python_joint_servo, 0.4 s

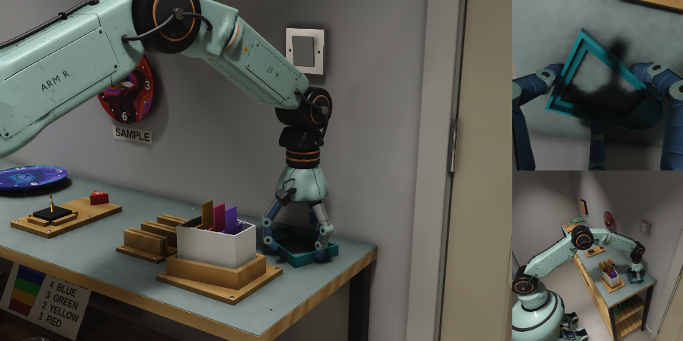R joints 19 53 64 3 56 -81, 587 -215 20, 0 0 -100, 50 87 0, 83, tips 0 -49 146, 43 24 146, -43 24 146. Torso joints 277. Base. Camera -447 -603 472, 87 40 -27, 42 -91 -1
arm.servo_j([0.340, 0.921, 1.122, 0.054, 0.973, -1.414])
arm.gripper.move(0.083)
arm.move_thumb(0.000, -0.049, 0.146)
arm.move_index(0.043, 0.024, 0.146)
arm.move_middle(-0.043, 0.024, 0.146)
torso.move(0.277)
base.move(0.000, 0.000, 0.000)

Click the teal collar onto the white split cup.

arm.servo_j([0.345, 0.844, 1.116, 0.053, 1.056, -1.217])
arm.gripper.move(0.068)
arm.move_thumb(0.000, -0.013, 0.135)
arm.move_index(-0.005, -0.003, 0.123)
arm.move_middle(0.006, -0.003, 0.123)
